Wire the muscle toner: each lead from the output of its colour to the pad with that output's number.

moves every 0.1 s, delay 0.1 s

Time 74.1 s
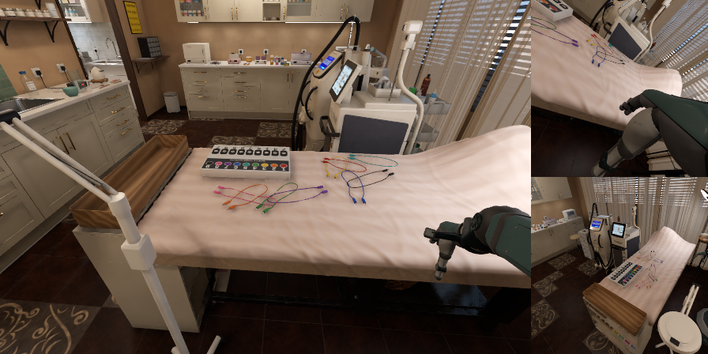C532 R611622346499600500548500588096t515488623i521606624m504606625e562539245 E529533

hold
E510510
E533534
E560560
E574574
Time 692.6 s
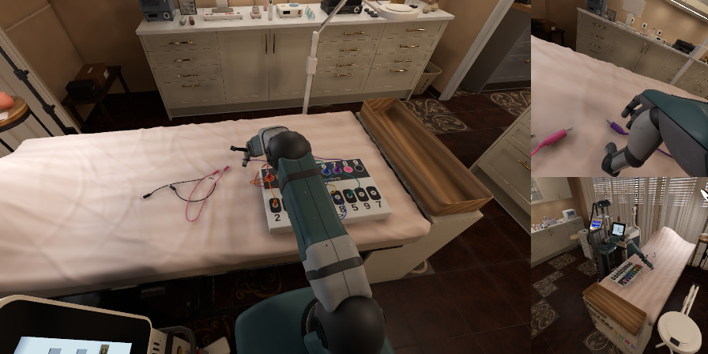C548 R478692445466594505514500599035t515512611i515582612m506544574e515590347 E488549

Rt501505496i502494496
R500500500t501512496i502488496
Ri502489496
Rt501504499i500500499
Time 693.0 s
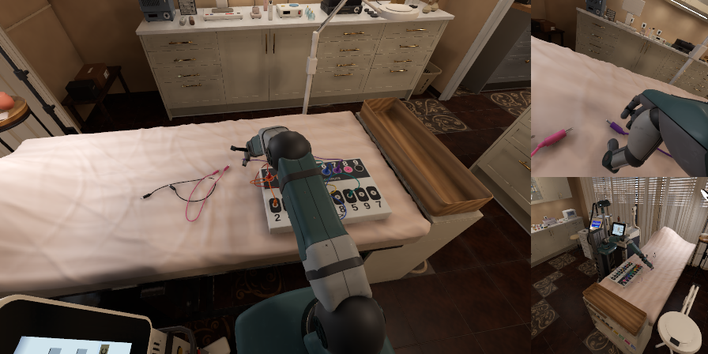C548 R478693445466594505514500599024t516520608i517573608m506544574e515590347 E488549

Rt501505498i501496498m500500499
Rt500500499i500497500m500500501
hold
Rt500501500i500498500m500499500
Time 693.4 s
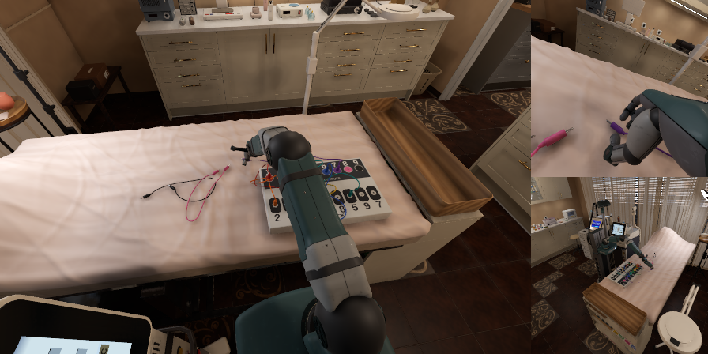C548 R478693445466594505514500599017t517524606i517569607m506544574e515590347 E488549

Rt501511497i502490496m500500497
Rt500503499i500497499m500500499
Rt500499501i499502501m500500501
hold
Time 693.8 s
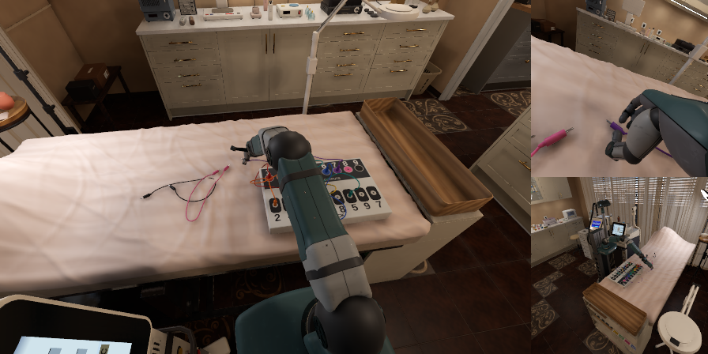C548 R478693445466594505514500599009t517529605i518563606m506544573e515590347 E488549

hold
R501502502501502502500
R502504505501504504500i500501500
R503506506501505504500
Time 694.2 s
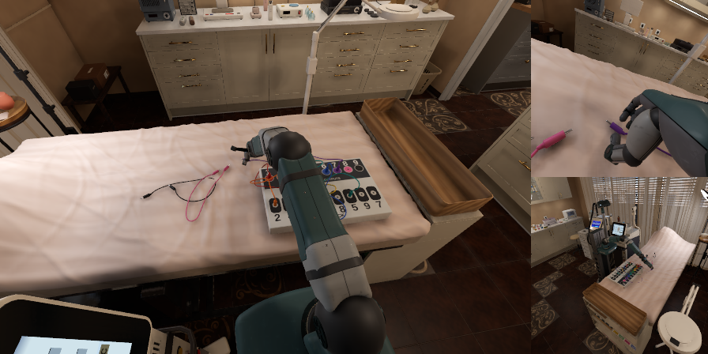C548 R479693446464593506517500599015t517526607i517568607m506543574e516592347 E488549

R503507506501505504500
R502509504501504504500
R501510503501503503500
R501509502
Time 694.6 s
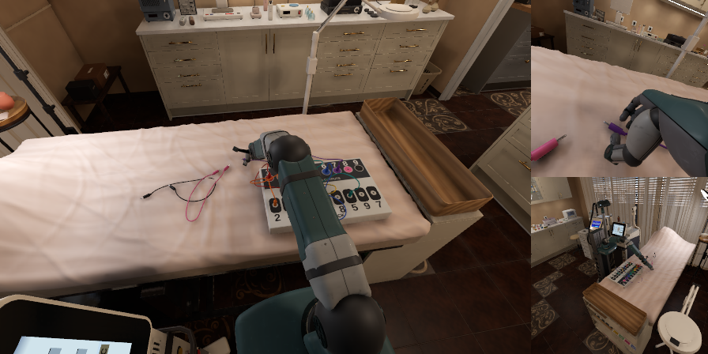C548 R479697448459591510523500597015t517526607i517569607m506543574e516595348 E488549

R501508501
hold
R500501500
hold
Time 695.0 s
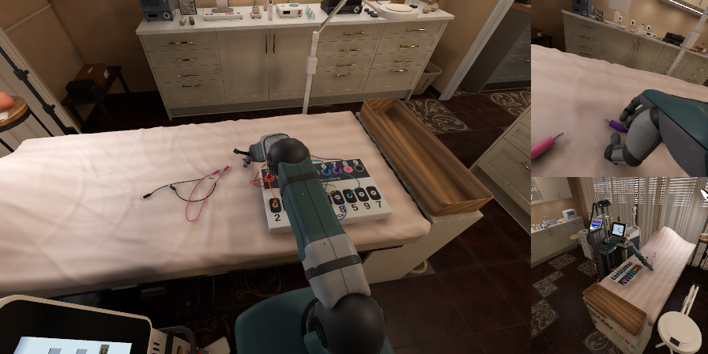C548 R479699449459591510523499597015t517526607i517569607m506543574e516597349 E488549

hold
Rt501505500i501495500
hold
Ri500495500
Ri500496500
hold
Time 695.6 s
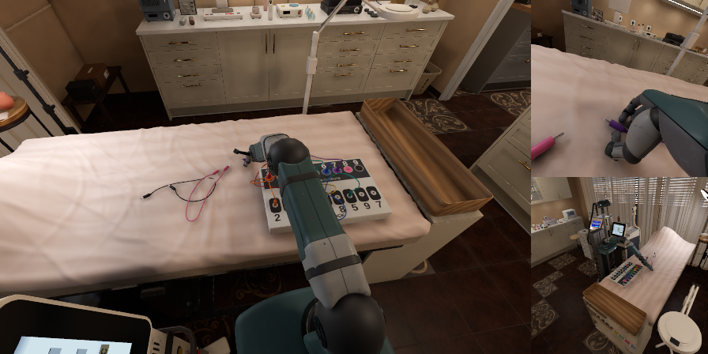C548 R479699448459591510523499597008t518530607i518564608m506543574e516597349 E488549

Rt499498500i500499500
Rt500500499i501497499m500500499
Rt500502500i500499500m500501500
Rt500502499i500497499m500500499
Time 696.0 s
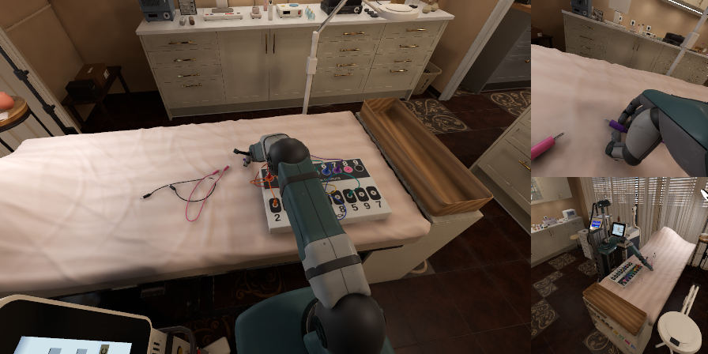C548 R479699448459591510523499597008t517530606i518562608m506543574e516597349 E488549

Rt500502500i500501500m500500501
Rt500502499i500498499m500500499
Rt500501501i500501501m500500501
hold
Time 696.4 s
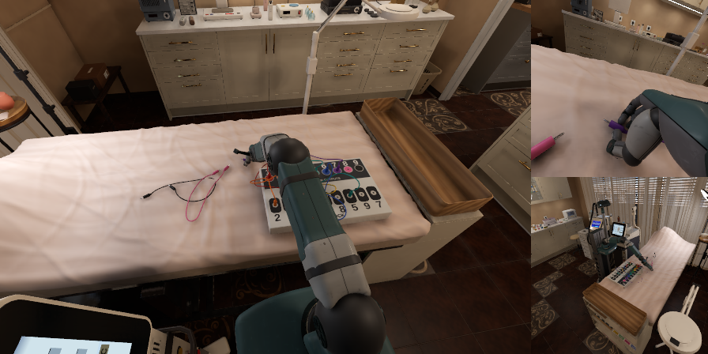C548 R479699448459591510523499597004t518533606i518560607m506543574e516597349 E488549

hold
hold
hold
hold
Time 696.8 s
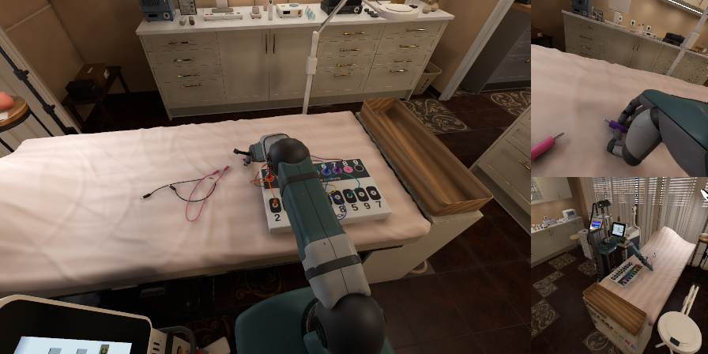C548 R479699448459591510523499597004t518533607i518561608m506543575e516597349 E488549

R500502500
R500503500
hold
hold
